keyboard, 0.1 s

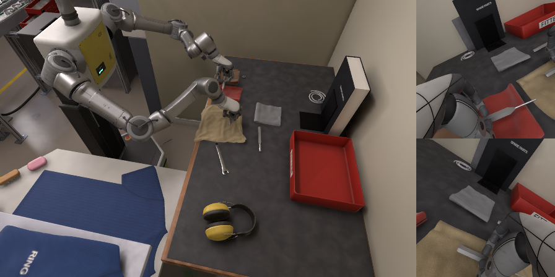R 109 870 824, 2 100 9, 97 0 -23, 0, tips 17 37 122, 20 60 123, 7 48 69, -11 46 62. L 81 831 1055, -1 98 -19, -99 1 12, 0, tips 18 -39 122, 19 -61 124, 7 -48 69, -11 -47 60. Base. Camera 1820, -1 78 62, 100 1 0

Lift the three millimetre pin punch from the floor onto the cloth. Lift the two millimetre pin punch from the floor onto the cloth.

R> d1 f4 L> d2 w1
